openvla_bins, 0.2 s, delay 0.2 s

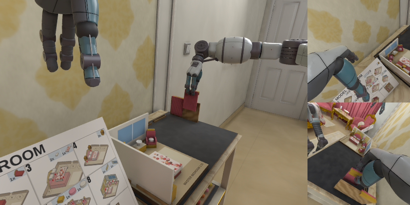R 215 -63 1070, -7 95 29, -56 20 -80, 12, tips 22 42 154, 34 74 155, 9 75 154. L -135 -59 324, -5 94 34, 65 28 -70, 119, tips 22 14 152, 30 -130 154, 6 -130 154. Base. Camera 1287, 5 -94 -34

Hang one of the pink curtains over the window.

106 123 99 130 103 120 0 128 128 128 128 128 128 128 128 128 128 128 128 128 128 128 255 128 128 128 128 128 128 128 128 128 128 128 128
